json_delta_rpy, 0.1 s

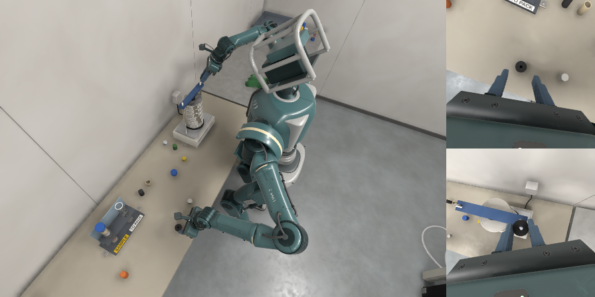R 463 -145 325, 46 22 -86, 42 -91 -1, 30. L 221 494 80, 50 9 -86, 16 -99 -1, 50. Base. Camera -27 731 1085, 22 -55 -81, -90 -43 4

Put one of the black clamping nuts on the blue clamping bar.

{"right": {"position": {"x": 1.3, "y": 1.2, "z": -0.5}, "grip": 0.00}}
